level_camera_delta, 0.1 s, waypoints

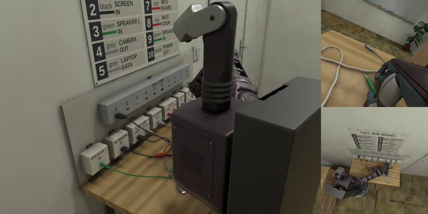R 263 540 1079, 17 96 24, 73 4 -69, 17, tips 14 18 91, 15 58 91, 6 36 63, -8 33 56, -18 33 50. Base. Camera 1422, -2 40 92, 100 5 0

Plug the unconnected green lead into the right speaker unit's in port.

R504506497500500499494t500505499i500494498m500501500r500500500l500500499 B500500500
